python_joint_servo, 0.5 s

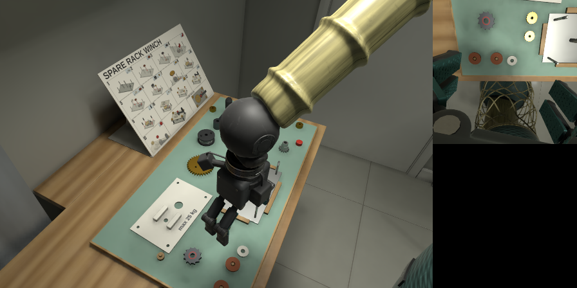R joints 152 0 53 115 -29 -52 68, 494 164 195, 0 -1 -100, 0 -100 1, 112. Torso joints 523. Camera 308 439 701, 49 -54 -69, -73 -69 2
arm.servo_j([2.660, 0.005, 0.923, 2.008, -0.504, -0.901, 1.195])
arm.gripper.move(0.112)
torso.move(0.523)

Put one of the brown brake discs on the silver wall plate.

arm.servo_j([2.660, -0.014, 0.933, 2.016, -0.496, -0.877, 1.210])
